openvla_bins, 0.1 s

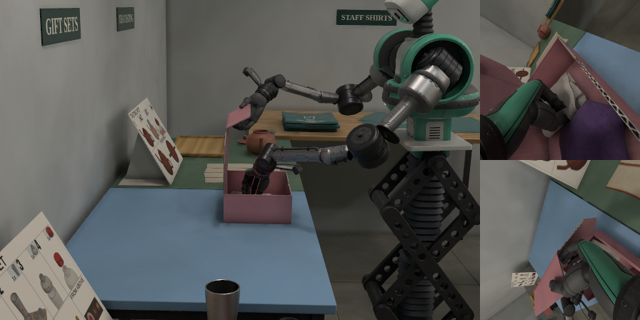R -8 -155 2130, -34 24 -91, -52 76 39, 44, tips 15 17 124, 21 75 125, 4 77 125, -12 78 122, -27 80 109. L 51 129 2095, -25 90 35, -2 36 -93, 5, tips 14 -30 125, 20 -49 125, 4 -51 125, -13 -47 121, -28 -49 110. Base. Camera 644, 2 -97 -23

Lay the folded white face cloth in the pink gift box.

129 130 128 134 126 145 121 128 128 128 128 128 128 128 128 128 128 128 128 128 128 128 128 128 128 128 128 128 0 128 128 128 128 128 128 128 128 128 128 128 128 128 128 128 128 128 128
